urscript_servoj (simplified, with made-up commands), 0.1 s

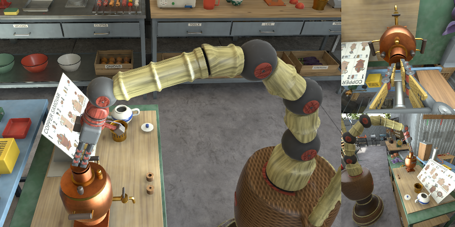R joints -14 17 25 63 -2 53 5, 773 175 344, 36 6 -93, -16 99 0, 14. Torso joints 151. Camera 458 771 1072, 4 -76 -65, -100 -8 3
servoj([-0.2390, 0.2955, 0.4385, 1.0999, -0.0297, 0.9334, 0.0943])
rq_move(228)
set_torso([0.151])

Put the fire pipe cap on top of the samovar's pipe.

servoj([-0.2384, 0.2966, 0.4443, 1.1048, -0.0298, 0.9220, 0.0939])
rq_move(255)
